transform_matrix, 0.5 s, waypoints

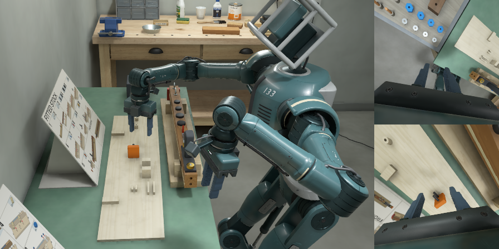R 520 -166 957, 0 0 -100, -88 48 0, 63. L 358 419 1113, 14 -7 -99, 28 -96 10, 36. Base. Camera 523 1261 1733, -11 -88 -47, -99 11 3
right matrix: -0.476 -0.880 -0.002 0.520 -0.880 0.476 -0.004 -0.166 0.005 0.000 -1.000 0.957; gripper: 0.063
left matrix: 0.951 0.277 0.139 0.358 0.288 -0.955 -0.066 0.419 0.114 0.103 -0.988 1.113; gripper: 0.036
base: 0.000 0.000 0.000

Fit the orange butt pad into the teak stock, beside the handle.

right matrix: -0.011 -1.000 0.001 0.547 -1.000 0.010 -0.007 -0.113 0.007 -0.001 -1.000 0.943
left matrix: 0.951 0.277 0.139 0.358 0.288 -0.955 -0.067 0.419 0.114 0.104 -0.988 1.113
